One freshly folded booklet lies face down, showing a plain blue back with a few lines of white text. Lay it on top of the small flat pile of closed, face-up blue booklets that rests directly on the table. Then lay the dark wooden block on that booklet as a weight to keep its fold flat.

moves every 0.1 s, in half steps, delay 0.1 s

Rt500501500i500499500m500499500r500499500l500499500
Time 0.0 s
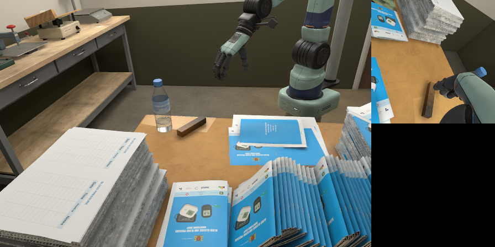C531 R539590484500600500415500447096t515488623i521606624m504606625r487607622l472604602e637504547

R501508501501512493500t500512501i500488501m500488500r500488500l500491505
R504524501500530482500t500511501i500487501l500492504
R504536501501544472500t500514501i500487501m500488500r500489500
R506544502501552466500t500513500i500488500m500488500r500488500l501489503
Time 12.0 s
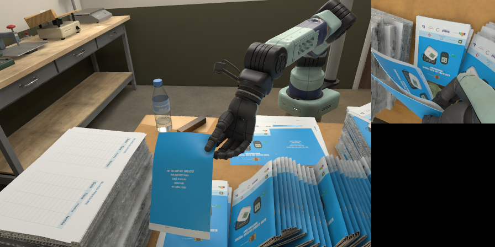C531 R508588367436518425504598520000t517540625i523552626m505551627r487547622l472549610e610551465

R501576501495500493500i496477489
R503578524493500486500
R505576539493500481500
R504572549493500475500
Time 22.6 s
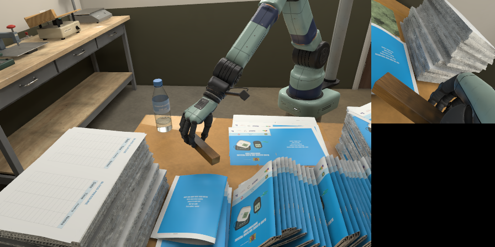C531 R502621423485598487430480432025t515526624i521567626m504565625r487564622l472562609e581525512

R505486419496438499500
R492490410496446499500
R478500398496456499500
R465512386499464499500
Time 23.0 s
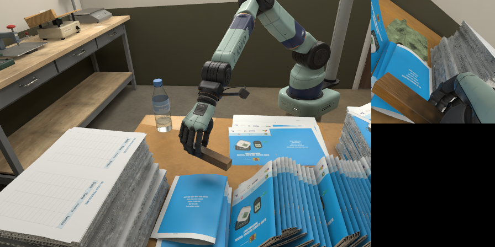C531 R502619407490598482456480412025t515526624i521567626m504565625r487564622l472562609e560542521

R456520381499472499500
R453526378499476499500
R460536395499480499500t499526491l501499500
R470552420
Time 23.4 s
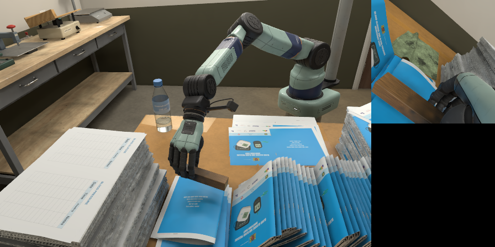C531 R495622387494598481471480407025t515526624i521567626m504565625r487564622l472562609e552566505

R481550452
R493534475499498501500
hold
R500502497
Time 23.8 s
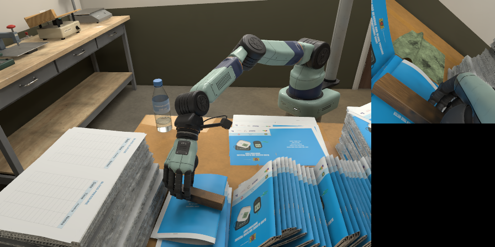C531 R492629381494598480473479406025t515526624i521566626m504565625r487564622l472562609e553576497

hold
hold
R500514500
R500528500
R500538500
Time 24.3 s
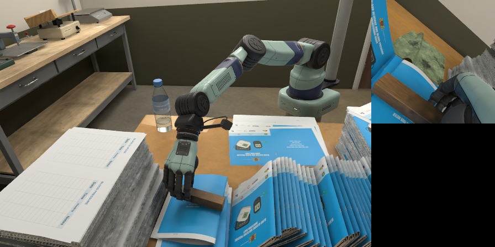C531 R492630381494598480473479406025t515526624i521566626m504565625r487564622l472562609e553577497

R500534500
hold
R499512501
hold
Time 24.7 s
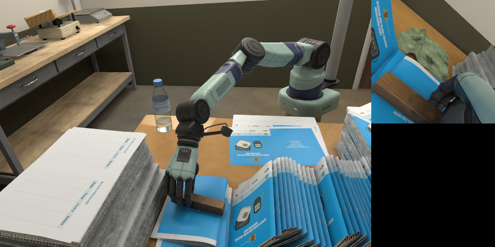C531 R492635380494598480473479406025t515526624i521566626m504565625r487565622l472562609e552579497

hold
R500500500
hold
Rt500523493i499486496m501494498
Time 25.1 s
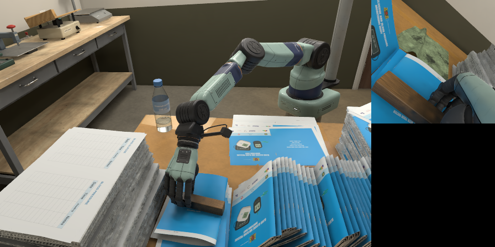C531 R492636381494598480473479406025t515526624i521566626m504566625r487565622l473562609e552579497

Rt500511497i500494498m500497499r500499500
Rt500499500i500501500m500501500r500501500l500501500
Rt500498500i500503500m500503500r500503500l500503500
Rt500496500i500505500m500505500r500505500l500505500
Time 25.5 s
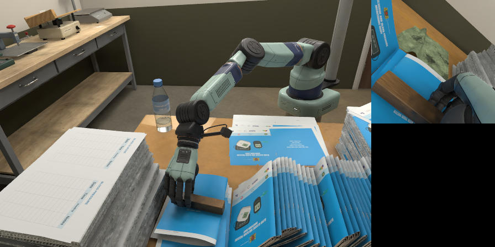C531 R492636381494598480473479406028t515524625i521567626m504567626r487566622l473562609e552579497

Rt500489500i500512500m500512500r500513500l500513501
Ri500510500m500510500r500511500l500513500
Rt500494500i500506500l500513500
hold
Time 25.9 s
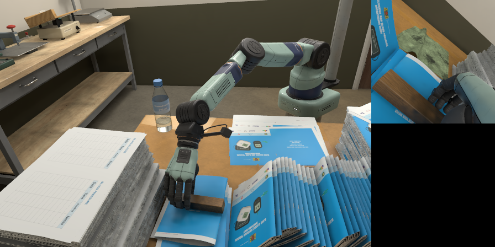C531 R492636381494598480473479406049t515515625i521579626m504578626r487578622l472576609e552579497

hold
Rt500501500
R500476500
R500444500
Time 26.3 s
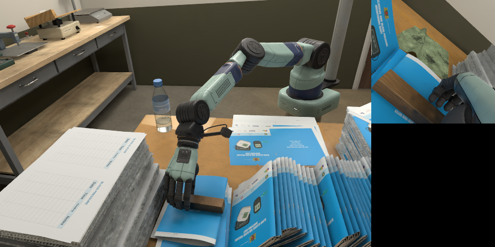C531 R492635381494598480473479406049t515515625i521579626m504579626r487579622l472581609e552579497

R504418511i500499500e502460515
R507410528
R515412556
R521416582
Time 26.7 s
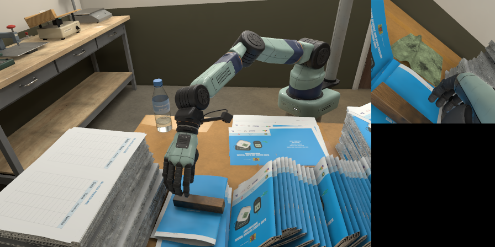C531 R493621385494598480473479406048t515515625i521578626m504579626r487579622l472581609e552570502

R526422603
R530428614
R533428617
R531428616
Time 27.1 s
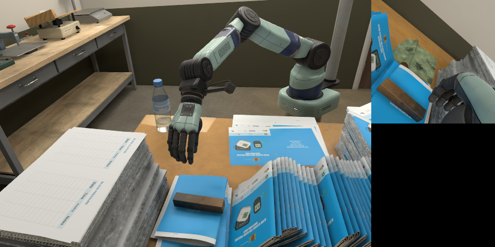C531 R498608403493598480473479406048t515515625i521578626m504579626r487579622l472581609e552552523

R525444589
R513468552
hold
hold
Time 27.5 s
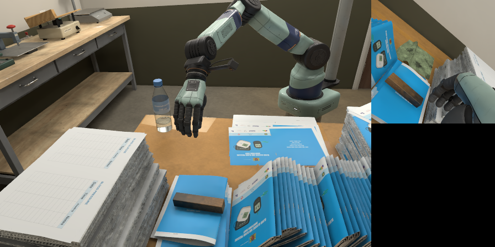C531 R501601414493598480473479406048t515515625i521578626m504579626r487579622l472581609e555544534

hold
hold
hold
hold
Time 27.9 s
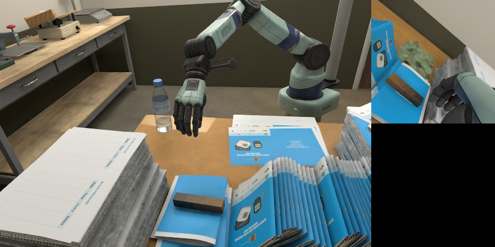C531 R501601414494598480473479406048t515515625i521578626m504579626r487579622l472581609e555544534

hold
hold
hold
hold
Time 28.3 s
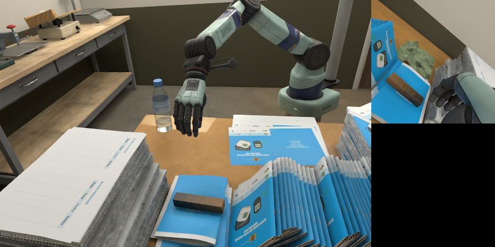C531 R501601414494598480473479406048t515515625i521578626m504579626r487579622l472581609e555544534

done
